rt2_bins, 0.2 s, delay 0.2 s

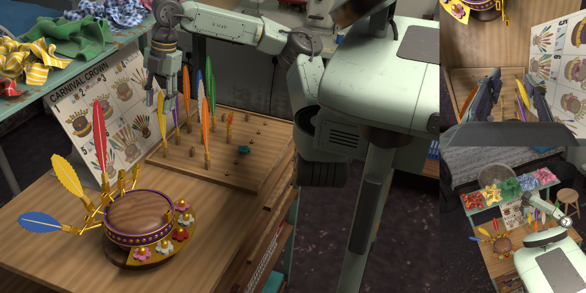R 689 -95 233, 8 12 -99, 100 -1 8, 46. Base. Camera 54 896 874, 35 -76 -56, -91 -42 1

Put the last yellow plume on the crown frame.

0 131 115 121 128 128 128 157 128 128 128
